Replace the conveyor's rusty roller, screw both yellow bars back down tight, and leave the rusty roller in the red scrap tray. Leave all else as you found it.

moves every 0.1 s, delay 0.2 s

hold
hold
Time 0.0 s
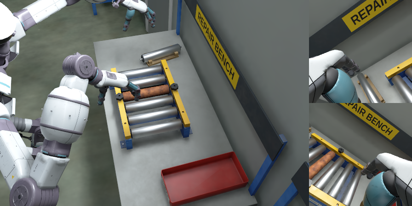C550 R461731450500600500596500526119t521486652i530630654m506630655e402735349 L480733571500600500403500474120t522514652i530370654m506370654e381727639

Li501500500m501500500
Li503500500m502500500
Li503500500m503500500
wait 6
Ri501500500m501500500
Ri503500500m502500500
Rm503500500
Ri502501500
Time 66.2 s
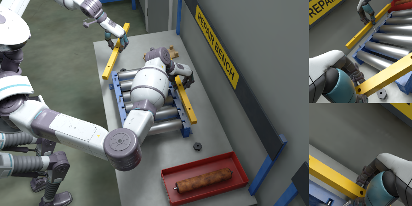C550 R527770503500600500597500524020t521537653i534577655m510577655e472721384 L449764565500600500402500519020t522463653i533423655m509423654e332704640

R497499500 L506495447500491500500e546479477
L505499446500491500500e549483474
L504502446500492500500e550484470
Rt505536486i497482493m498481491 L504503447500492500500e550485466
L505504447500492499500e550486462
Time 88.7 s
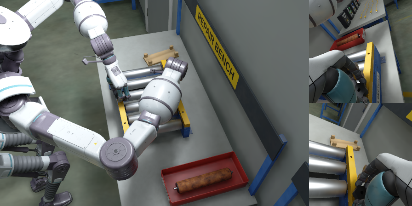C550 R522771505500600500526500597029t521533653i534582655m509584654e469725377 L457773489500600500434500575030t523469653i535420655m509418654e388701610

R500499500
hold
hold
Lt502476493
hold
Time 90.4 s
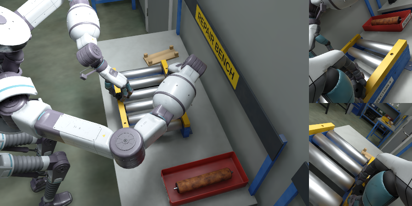C550 R522773505500600501456499590024t536537652i533582655m507579653e475729391 L456774488500600499401500514026t510466651i535424654m510415655e394692600

R498505500499522501500t488529489m502487494 L500502505502521500500t527466489m497523491e489505516
R498505499499530500500 L500502505501528500500t527465489e485511523
R499505500500531500500i498483495m501485494 L501503504500530501500e485511522
R500505500501531500500 L501503502500530501500t521465487i496517494m498521491e488512519
R501505500501532500500t497533488i498486495m500483493 L501503501499530501500
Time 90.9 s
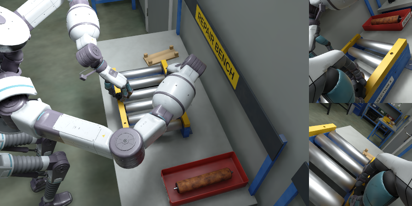C550 R522773505500600500466500594025t532537653i533581655m508582654e474729388 L456774488501600501403501526027t515467652i535422654m509416655e393693602

R501505500500532500500 L500503500499530501500t512465487m500517492e494514512
R501505500501531500500e491493484 L499503499499530500500t508466488i496521493m501515493
R501504500501530500500t498533488e493493488 L498503498500531500500
R501504500501531500500e495492492 L498502498500531500500t503467489
R501504500500532500500t499533487 L498502499500532501500
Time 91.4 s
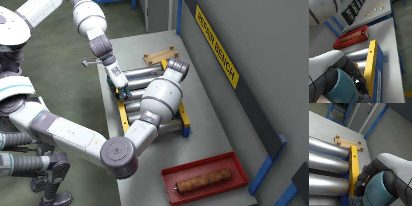C550 R522773505500600500525500597025t530536653i534580654m508582653e469725377 L457774490501600500433500575027t529466653i534418655m507420654e388699610

R501504499500532500500 L498502499500532501500t501467488
R501504499500532500500t500533487 L498502499500533501500
R501503499500529500500 L498501499500529500500
R501499499500517499500 L498497499500517500500e509511492
R500496499 L498494499t501467488
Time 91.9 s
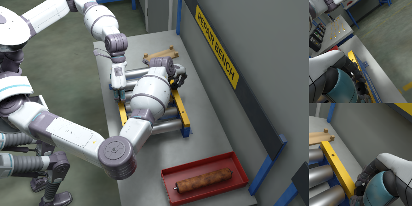C550 R522773505500600500574500567024t532537652i534581654m508582653e468722377 L457774489500600500487500599028t528467653i533419655m507420654e394718609

hold
R500496499t498532488i497484495 Lt500467488
hold
Lt499467488
hold
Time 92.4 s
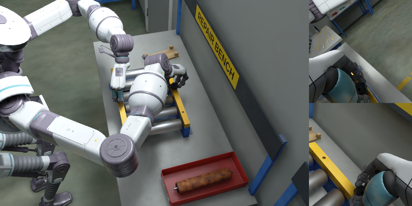C550 R522773505500600500583500555024t533537652i534581654m508582653e469722378 L457774489500600500502500600028t527467653i533418655m507420654e397721607

hold
R500499499t499521493i498489497m500489496 L499497499t500478494i499514496m501510496
R500501499t500505499i500498499m500497499 L499499499t500495499i500503499m500503499
Rt500499500i500501500m500501500 Lt501500500i499499500m499500500
R500501499 Lt501500500
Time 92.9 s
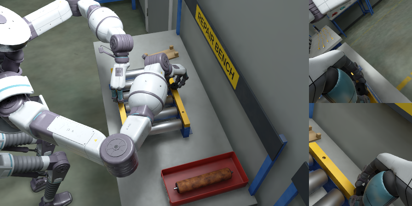C550 R522773505500600500583500555024t533537652i534581654m508582653e469722378 L457774489500600500502500600028t525467653i533419655m507419654e397721607

Rt499499500i499500500m500501500 Li499499500m500499499
Ri500501500 Lt501500499i500499500
Rt499497500i500503500m500504500 Lt501502499i500496500m501496500
Rt494491500i500508499m501509500 Lt499506499i500492499m501492500
Rt490486501i499511500m501512501 Lt497509500i500490500m502488500
R502500499t491488501i499510500m501510501 L498501498t497509500i500491500m501490500
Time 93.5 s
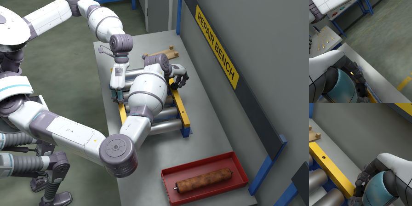C550 R522773505500600500584499555031t534533653i534584655m508585653e469722378 L457773489500600500502500600035t526471653i533416655m507417654e397721607

R515501497t494494500i500505500 L489503491t497505500
R525501496t497498500m500501500e502498504 L484504485500499500500e502495497
R512501506500497501500t498500500m500499500e504497507 L500503489500495500500e502493497
R494500517500494500500e505498510 L519500497500491500500e503494496
R490500524500492499500t500503500e506498513 L526500497499489500500t497498500e506493492
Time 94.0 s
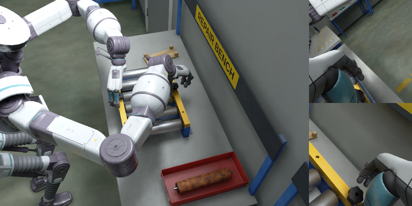C550 R528774504500600500583500555058t523519653i534596654m509598654e469722379 L453774485500600500501500600057t522480653i533404655m509404654e397720607

R494500526501492500500t504506500 L526501492499488500500t495494500e508491489
R502500524501493500500t505511500 L520501485500488500500t495489500e508490489
R510500520500493500500t502514499 L514500481500488500500t498487500e508488488
R515500513500492500500t499515499 L506500480499489499500t502486500e506486489
R517499507501492499500t496511499 L499500481499488499500t506488500e503481491
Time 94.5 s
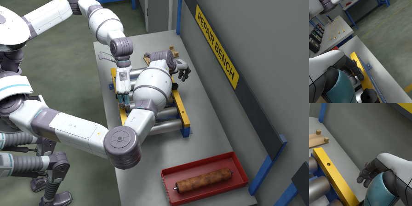C550 R525773514500600500576500565065t522510654i534596654m509596654e473721386 L462774483500600500483500598065t520489653i533404655m509404654e400716602

R516499499501492499500t496504499 L491500486500488499500
R513500493501492500500t496499500 L486501491500488500500t506498500
R509500487500492500500t496495500 L485500499500488500500t506503501
R503501483500492500500t496493501 L485501507500488499500t505506501
R495501483500493500500t498491501 L488501514499487499500t503508501e483479512
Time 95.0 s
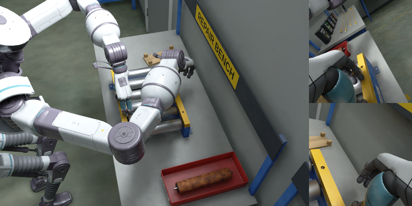C550 R533773518500600500565500576048t523528652i534596654m509596654e475722390 L462774474500600500460499592047t519471652i533404655m509404654e401706598

R488501484500493500500t500489501 L493501520499487500500t500510501e483483512
R482501490501492500500t502489501 L501501523500488500500t497511501i501500500
R478501496501492500500t505490501 L508500523500489500500t495510500
R477501505500493500500t507494501 L516500520500489500500t491508500
R479501512500493500500t509498501 L522501516500488500500t489502499
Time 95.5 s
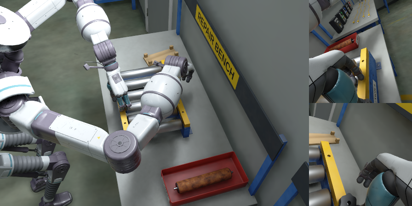C550 R532773510500600500555500583053t516523652i534596654m509596654e471724382 L458774480500600500442500581052t528475653i533404655m509404654e394696603

R485501518500492501500t509503501e504497509 L525500508500488499500t489495499e503493493
R491501521500492501500t508509500 L524500500500489499500t492489499e508491486
R499501521500493500500t504512500 L520500492500489500500t497487500
R506501519500493500500t500514500 L514500486500488500500t501487500
R512500513500492500500t497512499 L507500484500488499500t506488500
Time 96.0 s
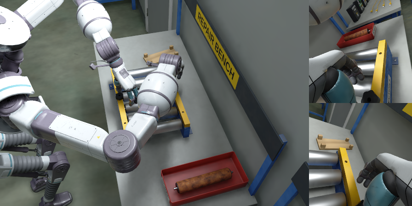C550 R521773515500600500541500591068t525508654i534596654m509596654e472723384 L467774487500600500424500565066t516490653i534404655m509404654e393693602

R514500507500492500500t495509499 L499501483500488499500t510491501
R515500498501492500500t493505499 L491501487500487499500t510497501
R514500492501492500500t492500500 L485501492500487500500t510502501
R510501486500492500500t493496500 L482501500500488500500t508507501e500500499
R504501482500492500500t495493501 L482501507501488499500t504510501e498509509
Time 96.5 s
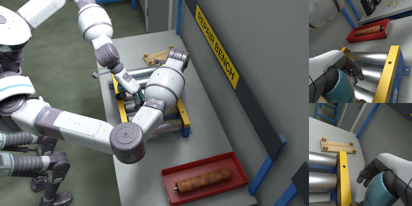C550 R527773521500600500528500596049t526527652i534596654m509596654e476724392 L470774480500600500412500547046t517470652i534404655m509404654e398689594

R496501481500493500500t498491501 L486501515500488499500t501511501e495510512
R489501483500493500500t500489501 L490501520500488500500t497511501e492502511
R482500488500492500500t503490501 L496500523501488500500t494510501e491496509
R477500493500492500500t506492501 L504500525501488500500t491507500e492497508
R477501502500493500500t509496501 L512501523500488500500t490500500e495498505
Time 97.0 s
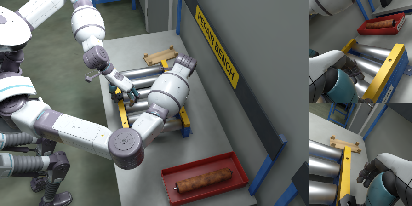C550 R529774513500600500514500599052t514524652i534596654m509596654e474727387 L462774484500600499403500526055t531479653i534404655m509404654e396690597

R479501510500493501500t510502501 L517501518500489500500t489494499e500500500
R484501516500493501500t509507500 L520500510501489500500t493488499e506500493
R489501518500493501500t506512500 L521501504501489500500t498486499e510500488
R495501512500495501500t501515500 L514500500500493500500t503486500e507498490
R498501505t497514500 Lt507488500
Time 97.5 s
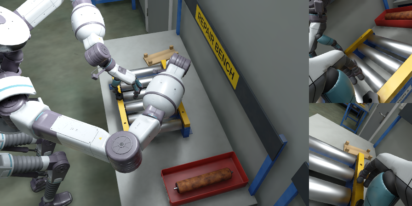C550 R518773514501600501500499600068t524507653i534596654m509596654e473727386 L467774494500600500400500504067t515491653i534404655m509404654e395690598

Rt495509499 L501500498t508492501
R500500500t494506499 Lt508495501
Rt494504499 Lt508499501
Rt493502500 Lt508502501
Rt493500500 Lt508504501
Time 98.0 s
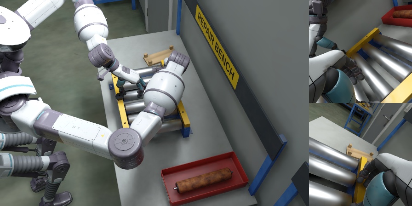C550 R516774517500600501496499600053t526523653i534596654m509596654e474727388 L471774494500600500400500498050t517474653i534404655m509404654e397689596

Rt492498500 L500501498500499500500t507505501
R504500505500497500500t492497500 L503501493500495500500t507506500
R507500512500494500500t492496500 L507501488501491500500t508507500
R512500512500492499500t491496499 L505501484501488500500t509509501
R515501507500492500500t491495499 L498502482500487500500t508511501
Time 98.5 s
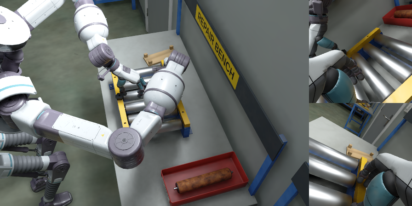C550 R516774518500600501495499600052t525524653i534596654m509596654e475728389 L471774494500600500400500495050t519473653i534404655m509404654e397689595

R516501498500492500500t493493499e504500512 L490502485500488500500t506513501
R515501492500492500500t496492500 L484502490501488499500t501513501
R511500486500492500500t499491501 L480501497501488499500t497510500
R506501482500492500500t501491501 L479501503501488500500t495506500
R499501481500492500500t504493501 L482500511500488500500t495502500e498501503
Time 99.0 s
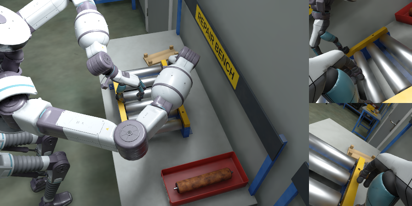C550 R523773521500600500482500598051t516525652i534596654m509596654e478728397 L471774488500600500403500476055t529479653i534404655m509404654e404687584

R492501482500492500500t505495501 L485500517500488500500t494499500e498512511
R485500486500493500500t506498501 L491500521500488501500t494497500e498513512
R480499491500493500500t507500501 L498500523501489501500t494495500
R478500498499493500500t508503500 L506500522501489500500t494491500
R478500505499493501500t508508500e501497502 L512500519501488500500t497487499
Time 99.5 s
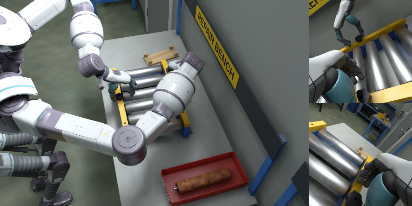C550 R522774511500600501466499594063t515513653i534596654m509596654e476730392 L461775493501600499412500452066t524490654i534404655m509404654e403689587

R483500513500492501500t506510500e503497508 L517500512500488500500t501486500
R489500517500492500500t502513500 L519500504500488500500t505487500
R496501519500493500500t498513499 L518500496500488500500t510487500
R503501518500492501500t495509499 L513500489500488501500t511494500
R510501514500492501500t493505499 L506501484501488500500t510500500
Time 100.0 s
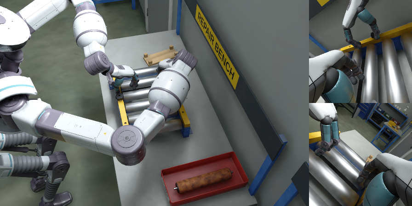C550 R512773514501600501453500588060t528516654i534596654m509596654e476730394 L466774502501600500424500435056t512479653i534404655m509404654e403690587

R515501509500492500500t493500500 L499502481501488500500t508505501
R517501500500492500500t493497500 L491501482501488500500t505509501
R517501493500492500500t495494500 L484501486500488500500t501512502e510505483
R513501487500493500500t497491501e501498504 L478501491500488500500t497513502e509516494
R508501482500493500500t500490501e499497497 L476501496501489500500t494511501e507516498
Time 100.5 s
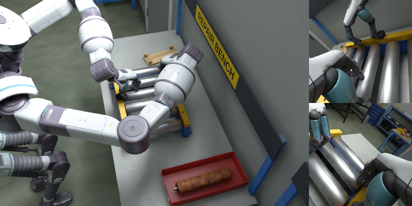C550 R517773520500600500441500581047t521529652i534596654m509596654e480731405 L468774495500600500441500419046t528470652i534404655m509404654e410691576

R502500478500493499500t502491501 L479499493501493501500t491511501
R495499477500493500500t505493501 L484497487t489510500
R498497479499495500500t507495501 L491496489t490503499
R506496483t509499501 Lt496497499
R508497491t505502500 Lt499495500
